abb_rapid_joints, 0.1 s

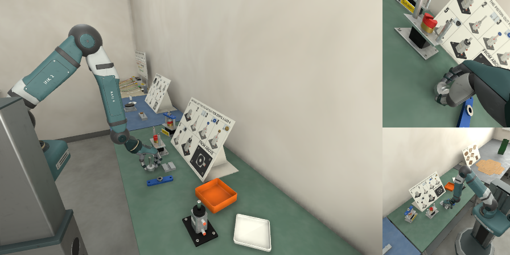R joints 70 43 135 -36 1, 219 -391 23, 2 0 -100, 32 -95 1, 32, tips 16 21 125, 24 68 126, 6 68 125. Torso joints 715. Base. Camera -609 -437 587, 89 -17 -41, -20 -98 -3
MoveAbsJ [70.0,42.7,135.5,-35.6,1.3], vmax, fine, tool0;
g_MoveTo 31.8;
Set_thumb [15.9,21.3,124.5];
Set_index [24.1,67.8,125.6];
Set_middle [6.4,68.4,125.4];
Set_torso [715.3];
Set_base [0.0,0.0,0.0];

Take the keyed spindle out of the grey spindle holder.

MoveAbsJ [68.5,42.8,135.5,-36.6,-13.9], vmax, fine, tool0;
g_MoveTo 17.2;
Set_thumb [15.3,28.3,123.0];
Set_index [23.6,63.6,124.9];
Set_middle [6.4,66.9,125.1];
Set_base [0.2,0.0,0.0];
